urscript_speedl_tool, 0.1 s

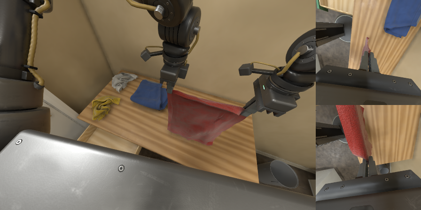R 296 306 180, 0 100 0, 37 0 93, 5. L 48 305 280, 0 100 0, 37 0 93, 4. Base. Head 12 56. Camera 1534, 0 83 56, 100 0 0

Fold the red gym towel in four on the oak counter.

speedl(in_tool([0.000, 0.050, 0.098, -0.10, -0.02, 0.05]), a=5) # right
rq_move(255) # right
speedl(in_tool([0.004, 0.056, 0.089, -0.12, -0.06, -0.02]), a=5) # left
rq_move(255) # left
set_base([0.000, 0.000, 0.00])
set_head([0.00, 0.00])
